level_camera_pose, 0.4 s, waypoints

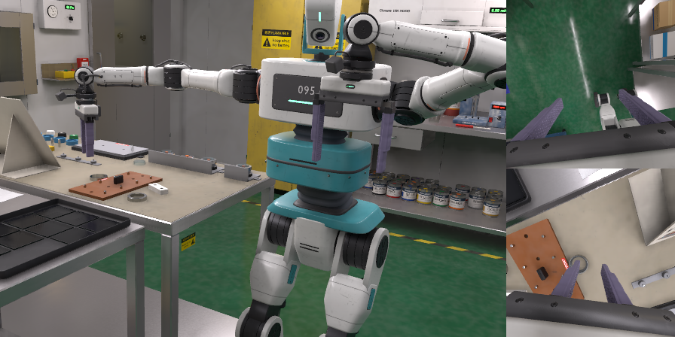R -550 417 1717, 0 100 0, -51 0 86, 49. L 204 240 1014, 0 100 0, -85 0 53, 128. Base. Camera 512, 1 25 97, 100 -5 0
R363604679500600500449500586049 L551560503500600500415500553128 B500500500

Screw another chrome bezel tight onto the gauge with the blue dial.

R366609678479597514487483598074
